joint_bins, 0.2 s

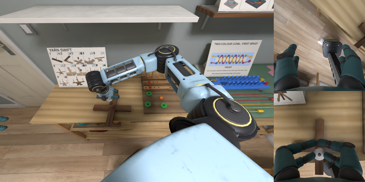R joints 89 31 -99 105 -113 89 24, 492 -116 112, 29 -21 -93, -61 -80 -1, 0, tips 19 -13 107, 19 3 110, -19 17 109, -19 -17 109. L joints 114 63 -98 98 -77 102 -54, 467 314 282, 0 0 -100, 0 -100 0, 112, tips 19 66 131, 19 -66 131, -19 -66 131, -19 66 131. Torso joints 690. Base. Head -37 51. Camera 115 -44 584, 51 -38 -77, -60 -80 0

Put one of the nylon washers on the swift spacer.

126 127 127 129 126 128 131 1 128 128 128 128 128 128 128 128 128 128 128 128 128 128 128 128 128 128 128 255 128 128 128 128 128 128 128 128 128 128 128 128 128 128 128 128 128 128
